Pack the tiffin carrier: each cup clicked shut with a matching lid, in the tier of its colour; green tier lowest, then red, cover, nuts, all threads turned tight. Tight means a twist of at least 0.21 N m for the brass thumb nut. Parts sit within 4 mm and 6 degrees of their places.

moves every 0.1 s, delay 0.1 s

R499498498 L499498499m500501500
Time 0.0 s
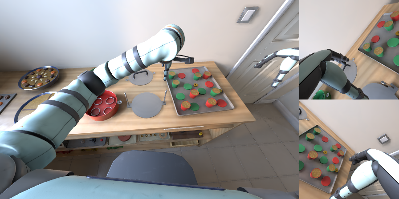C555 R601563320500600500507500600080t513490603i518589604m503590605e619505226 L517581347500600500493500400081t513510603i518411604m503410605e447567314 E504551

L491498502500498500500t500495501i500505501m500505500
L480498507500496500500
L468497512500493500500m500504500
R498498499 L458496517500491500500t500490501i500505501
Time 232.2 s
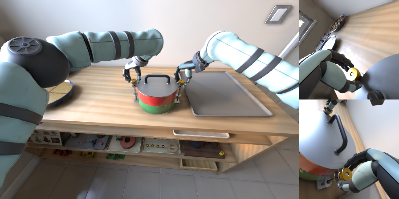C544 R536571354500600501441500580032t513517604i520562605m505562605e598545282 L479570357500600500593500463033t513483605i520438606m505438606e445522296 E504529

R499499499500500500500
hold
hold
R499498499
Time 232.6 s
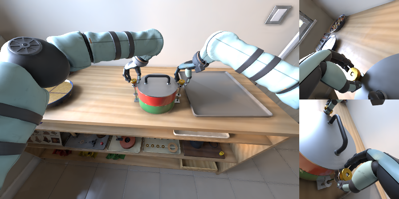C543 R536571354500600500440500580032t513517604i520562605m505562605e598545282 L479570357500600500593500463033t513483605i520438606m505438606e446522297 E504529

hold
R498498499 L499499499
hold
R499498499
L499498498
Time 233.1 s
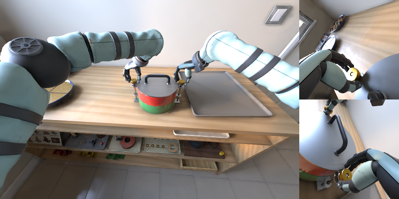C544 R536571354500600500441500580032t513517604i520562605m505562605e598545282 L479571357500600500593500462033t513483605i520438606m505438606e446522297 E504529

hold
Rt500502500i500498500m500498500 Lt500496500i500504500m500504500
R500498499t500505500i500495500m500496500 Lt500494500i500506500m500506500
R501498499500501500500 L499498498i500506500m500506500
Rt500499500i500495500m500496500 Lt500499500i500501500m500501500e503499499
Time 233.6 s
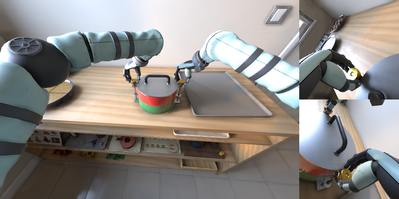C543 R536570354500600500441500580028t513518605i520559605m505560605e598545282 L479570357500600500593500462025t513480605i520442606m505442606e446522297 E504529

Ri500496500m500496501 L499499498500501500500t501484496i499508498m500507497
R499498499500501500500m500496501 Lt503469487i498516494m499514493
Rt501517496i499493498m500494498 L499498498500501500500t504463481i497520492m499517491
R500499498t503530490i498488495m499489494 Lt504466483i497518493m499515493
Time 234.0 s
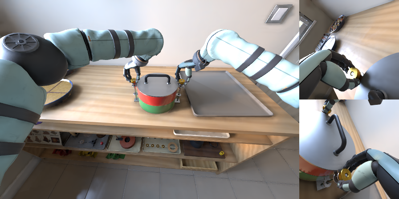C544 R536570354500600500442500581025t513517604i520555605m505556606e598545282 L479570356500600500592500461020t513477604i521443605m505445604e446520296 E504529

R500499498500505500500t503532488i498486494m499488493 L499497499501504500500i497520493m499516493
R499498498500525500500t504531487i498484494m499486493 L499498499500521500500t504468485i497519493m500515494
R499498499499546499500t505533486i498482494m500485494 L498498499500539500500t503472488i498517495m500513495
R499498500500555499500t508535483i497481492m500482492 L498498499500548499500t501476491i498515496m501510496
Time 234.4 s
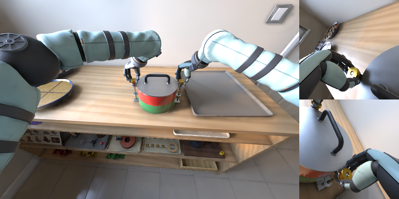C544 R536570353500600500464500593020t508522603i520554605m505556604e598543282 L479570356500600500582500442019t516476604i519442605m505447604e441520296 E504529

R500498500501553500500t512537482i496482493m499480491 L500498500500550499500t495479492i499513496m500506497
R502498500501534500500t511532486i497486495m498483493 L502498500500550500500t489483494i500512497m501501499
Rt514527490i498490497m497485494 L503498500500546500500t484487496i500510498m501498501
R506498499500503500500t517522493i499495498m497487495 L503497500501530500500i500512497
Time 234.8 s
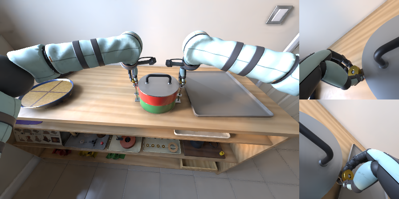C544 R536570354500600500524500597017t503524603i519549604m508558605e592534285 L479570357500600499523499403017t525476604i519441606m504451603e422528296 E504529

R506498499t518517495i499498499m497490496 Lt485485495i499514496
Rt516512497i499500499m498492497 Lt495489496i500511497
Rt513509499i500501500m498493498 L506498497t502496499
Rt505506499m499495499 Lt503497500i500507499
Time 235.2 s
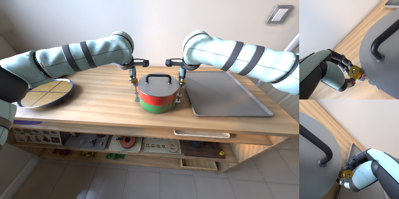C544 R536570354500600500524500597017t515525603i520550604m506558605e591533284 L478570357500600500507500400013t506471602i520442606m505448604e416532295 E504529

R505498498500497500500t493499500m500499500 L505497497500497500500t501499500i500502500
R505499497500493500500t492497500m501501500 L506498498500493500500t500499500i499500500
R505499498500491501500t491496500i500501500m501502500 L506498499500492500500t500500499i499499500m500499500
R504499498500491501500i500501500m500502500 L504498498500491500500t501501500i500498500m500498500
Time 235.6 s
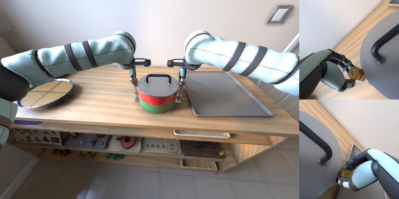C544 R537570354501600501518499598021t513522604i520552605m506559606e592534284 L479570357500600501513501401015t504472602i520441606m505447605e417531295 E504529

R504499498499491500500t494498499i500502500m500503500 L504498498500491500500t502502500i500497500m500498500
R503499499499489500500t498495499i500506500m500505500 L503498499500490500500t503506501i500495500m500493500
R502499499500480500500t502494500i500510500m499505500 L502499499499482500500t507511502m500490500
R501499498500470500500t504496501i499510500m499502500 L502499498499474500500t510512502i500498499
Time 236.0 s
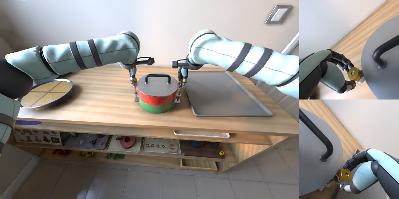C544 R537570354501600500501500600030t507517603i521557605m507564606e594536283 L479570357500600500529500404025t505477603i520437606m505442605e420529296 E504529

R501499498500465501500t504499501i499505501m499499500 L502498498500474501500i500500499m500496500
R501499499500466501500 L501498499501480501500t503502500
R500498499500472500500i500499500 L499498499501489500500
R498498499500478500500t501500500
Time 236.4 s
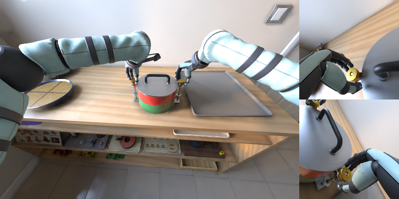C544 R537570354500600500454500589036t512515604i520564606m505564606e598542282 L479570357500600500559500419037t513486604i520436605m505436605e428525297 E504529

R498498499500487500500t501500500
hold
hold
hold
hold
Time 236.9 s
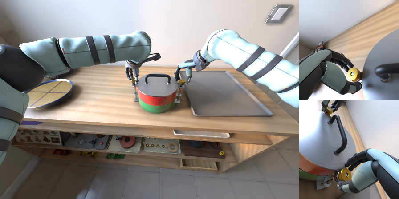C544 R537570354500600500440500580036t512515604i520563605m505563606e598545282 L479570357500600501560500420037t513485604i520436605m505436605e429524297 E504529

hold
R500499498
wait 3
Rt500505500i500495500m500494499 L500499499t500495500i500505500m501505500
R499497499500501500500 L501499499500501500500t500490500i500510500m501510500
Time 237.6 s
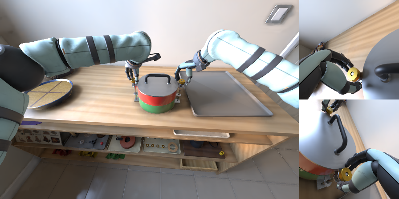C544 R537570354500600500440500580036t512515604i520563605m505563606e598545282 L479570357500600501560500420036t513485604i520436605m505436605e429524297 E504529

Rt500505500m500494500 Lt500490499i500504500m500504499
R500498498t500504500i500496500m500495500 Lt500501500m500501500
R500499498500501500500t500499500i500496500 L500498498500501500500t500493499i499505499m500505499
Rt500501500i500501500m500499500 Lt502477492i498514496m499514495
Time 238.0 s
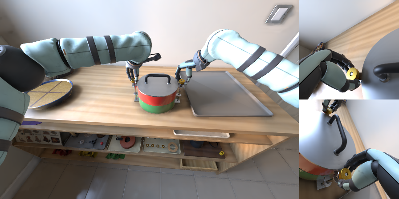C544 R537570353500600500441500581025t513520605i520558605m505557606e598545282 L479570357500600500559500419026t513480604i520441605m506441605e430525297 E504529

Rt502517495i499494498m500492496 L499499498500501500500t504463482i498521493m499520491
R500498498500505500500t504533487i498486495m499485493 L499498498500505500500t504463480i498521492m499520490
R500498498500525500500t505540479i498480493m499480490 L499498498499524500500t504463480i497521492m499521490
R499498499500546499500t504533485i498484494m499483492 L500499499499545499500
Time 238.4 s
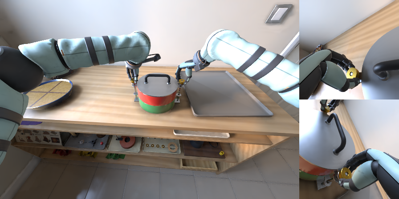C544 R537570353500600499449500586020t512523604i520556605m505556605e598544282 L479570357500600500551500414020t515476604i521444605m506443605e428525296 E504529

R498498499500555499500t507530487i497485495m499483493 L500499499500556499500t501465482m498520491
R499498500501553500500t512532485m498482492 L501498498501554499500t496467484i498519493m498516493
R502497500501534500500t518531486i497489496m498483492 L503498498501534500500t489471487i500517494m499511495
R503496498501513500500t522526490i498494498m498486494 L504497497501513500500t482477490i501515495m500506497
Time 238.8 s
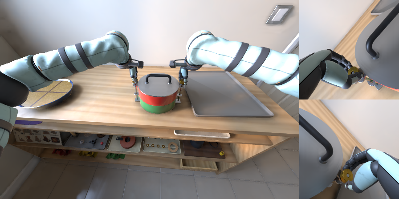C544 R537570354500600500519500598016t498525602i520551603m506557605e594535283 L479570357500600500481500402014t529473602i517443605m504450603e414535294 E504529

Rt525520494i498497499m498489496 L505497497t478481493i501513497m501503499
Rt523515497i498499500m499490497 Lt486485495i500512497
Rt514511498i499498499m499493497 Lt492487496i498510497m501504498
R502498499499498500500t498505499i499497499m500497499 L502498497499498499500t491492498i498506498m501502498
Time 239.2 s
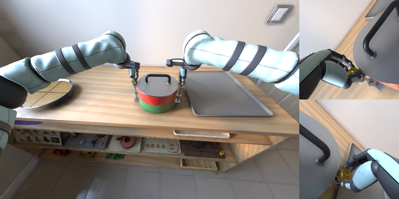C544 R537570353500600501524499597021t510522604i521554605m505558606e591533284 L479570358500600501476501403015t528473602i521443605m504448604e411537294 E504529

R502498499499493500500t491502498i500498499m500499499 L503498497499494500500t489503501i499499499m501494500
R503498498500491500500t491501498i500499500m500500499 L503498497500492500500t489511502i500495500m502490501
R503498498500491501500t493501498i500501500m500501500 L503498498500491500500t489512502i500494500m502489502
R502498499500491501500t496500499i500501500m500502500 L501498499500491500500t489510501m502493501
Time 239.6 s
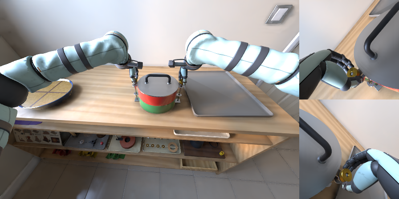C544 R537570353501600500514499599023t501521603i521555605m506559605e592534284 L479570357500600501486501401028t520480604i520439605m505440605e412536294 E504529

R501499499500489500500t501494500i500505500m500505500 L500498499500489500500t493504500i500498500m500497500
R500499498500480500500t507492502i499509500m500506500 L501499498499480500500t497500500m500500499
R500499498499471501500t510494502i499509500m500503500 L501499498499471500500m500501500
R501499499500466501500t509497502i499504501 L501498499500466500500
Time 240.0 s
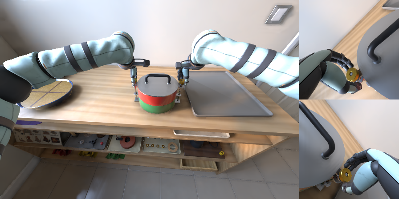C544 R537570354501600500489500599034t504516603i521562605m506564605e596537283 L479570357500600499511499401037t512486605i520436605m505436605e416533295 E504529

R501499499500466500500t506499501m500499500 L501498499501466501500
R500498499500471500500 L500498498501471501500
R499498498500478500500t502501500i500499500 L499497498500478500500
R499498498500488500500 L498498498500488500500
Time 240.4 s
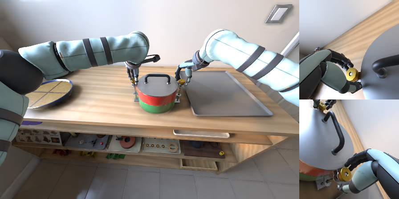C544 R537570354500600500446500584037t511514605i520564606m506564605e598543282 L479570357500600500554500416036t513485605i520436605m506436605e427527297 E504529

hold
Rt501500500 L499498499
R499499499500500500500
R500499499
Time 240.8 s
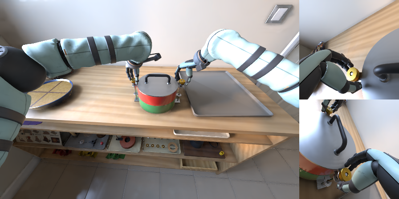C544 R537570353500600500441500580036t512515605i520564606m506564605e598544282 L479570357500600500560500420036t513485605i520436605m506436605e430525297 E504529

hold
Rt500503500i500496500m500497500 Lt500497500i500502500m500503500
Rt500505500i500494500m500495500 Lt500495500i500508500m500505500
R499498498t500505500i500494500m500495500 Lt500495500i500505500m500505500
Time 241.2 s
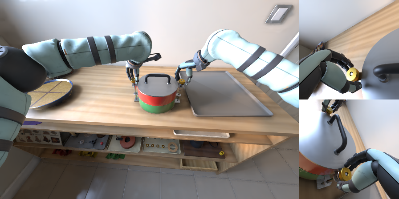C544 R537570354500600500441500580033t513516605i520562606m506562605e598545282 L479570357500600500559500420034t513484605i520437605m506438605e430525297 E504529

R499498498500501500500t500505500i500494500m500495500 L499499499500501500500t500495500i500505500m500505500
Rt500504500m500497500 Lt500495500i500499500m500505500
R500498498500501500500t500505500i500499500m500500499 Lt500499500i500501500m500501500
Rt501515496i498491497m499492497 L500498498500501500500t501484495i499508498m499507497
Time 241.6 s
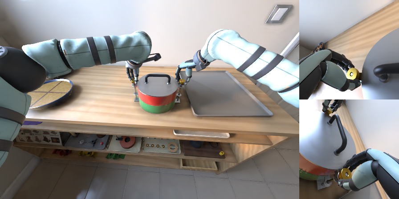C544 R537570353500600500441500581024t513520605i521557606m506558606e598544282 L479570357500600500559500419025t513479605i520441605m506443606e430525297 E504529

R500499498501501500500t503529488i497483494m499484494 Lt503469487i498516495m499515493
R500499499501505500500t505536481i497478491m499480491 L500498498500505500500t505461479i497521492m499520490
R500498499500525500500t505534483i497480492 L500498499500525500500
R499498499499546500500t505533484i496481493m499482492 L499499499500545499500t504462479i497521492m499521490
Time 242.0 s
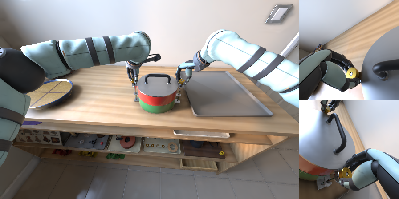C544 R537570353500600500449500586019t512524604i522555605m505557605e599544281 L479570357499600500551500414020t515476604i519443605m506443605e428526297 E504529

R499498500500555499500t506530487i495483494m500483493 L499498499500555499500t501463480
R500498500501553500500t511526490i496485495m500486495 L501498499500554499500t495465482i499521493m498517492
R502497499501534500500t516521493i498490497m500489496 L504498499501534499500t488469485i500518494m497513494
Rt521515496i498495498m498492497 L505497497501513500500t481474488i501515495m498507497
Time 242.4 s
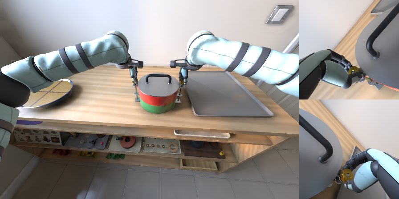C544 R537570353500600500519500598016t499525602i520551605m506557605e594534283 L479571358500600500481500402014t530473603i518444605m505450603e414536294 E504529

R504497498500503500500t521510499i498497499m498494498 Lt478479492i501512497m500502500
Rt518506500i498498499m499495498 Lt486484495i500510497m501502499
Rt511504500i498497499m500497499 Lt492485496i498511498m501506498
Rt500502500i500497500m501502501 Lt492492498i498505499m502503499
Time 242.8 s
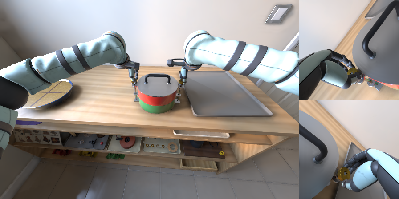C544 R538570354500600500525500597019t506523603i520556605m505554604e591533284 L479570357500600501476501403015t526473603i520444605m503445605e410538294 E504529

Rt495500499i501498499m501504501 Lt490507501i500493500m502493500
Rt495500499i501499499m500505501 Lt491518501i500485500m501485500
Rt498499499i500500499m500504500 Lt490519501i500484500m501485500
Rt499498500i500501500m500504501 Lt493515500i500490500
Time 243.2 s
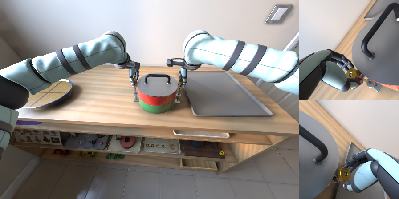C544 R537570354500600500525500597022t501523603i521557605m506558605e591533284 L479570357500600500475500403036t517484605i520436605m505435605e411538294 E504529

Rt502493500i500504500m500506500 Lt496506500m501497500
Rt507488501i500511500m500511500 Lt499501500
Rt509487501i499513500m500511500
Rt508491501i499509500m500507500
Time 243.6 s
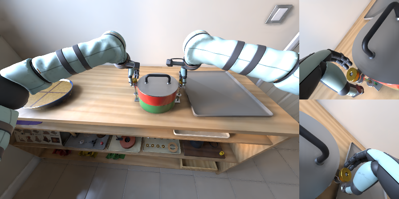C544 R537570354500600500525500597039t505514603i521564605m506567605e591533284 L479570357500600500475500403051t512493605i520429605m506429605e411538294 E504529

Rt505496501m500501500
hold
Rt502500500m500499500
Rt501500500
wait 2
R500497498 L500496498
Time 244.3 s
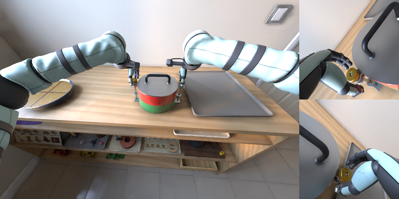C544 R537570354500600500525500597050t512508604i520571605m506571605e591533284 L479570357500600500475500403051t513492605i520429605m506429605e411538294 E504529

R501487496 L498487496
R504475492 L495476493
R510468482 L488469484
R516466472 L481465475
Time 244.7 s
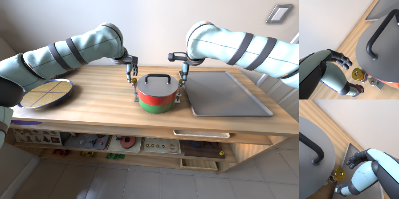C544 R538563351500600500525500597050t512508604i520571605m506571605e591530283 L478564355500600500475500403051t513492605i520429605m506429605e410535293 E504529

R519465468 L478465470
R519467468 L478467471
R515473474 L481474477
R511481482 L486482483
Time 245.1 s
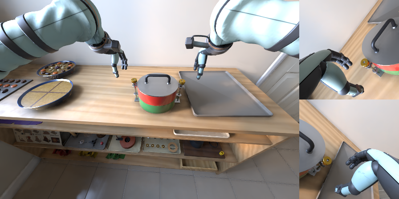C544 R546550339500600501525499597050t512508604i520571605m506571605e600522275 L468550344500600501475501403051t513492605i520429605m506429605e401527286 E504529

R506490491 L493490491
R502496496
L500498500
L500498499
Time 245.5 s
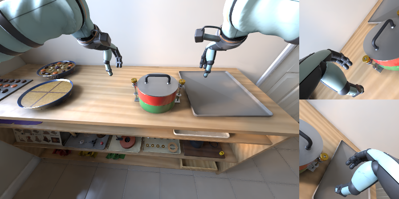C544 R548546335500600500525500597050t512508604i520571605m506571605e603519271 L466547341500600500475500403051t513492605i520429605m506429605e398525283 E504529

hold
hold
L501498498
L501498499
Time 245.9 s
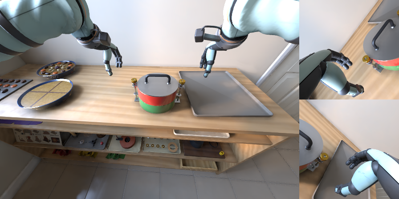C544 R548546335500600500525500597050t512508604i520571605m506571605e603519271 L466546341500600500475500403051t513492605i520429605m506429605e398525283 E504529

hold
hold
hold
L500498498
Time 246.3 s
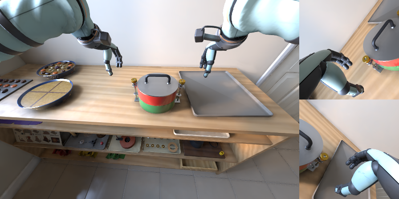C544 R548546335500600500525500597050t512508604i520571605m506571605e603519271 L466546341500600500475500403051t513492605i520429605m506429605e398525283 E504529

hold
hold
hold
hold
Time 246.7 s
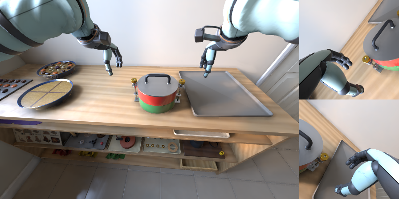C544 R548546335500600500525500597050t512508604i520571605m506571605e603519271 L466546341500600500475500403051t513492605i520429605m506429605e398525283 E504529

hold
hold
hold
hold
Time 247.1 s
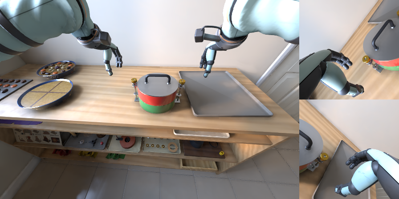C544 R548546335500600500525500597050t512508604i520571605m506571605e603519271 L466546341500600500475500403051t513492605i520429605m506429605e398525283 E504529

done
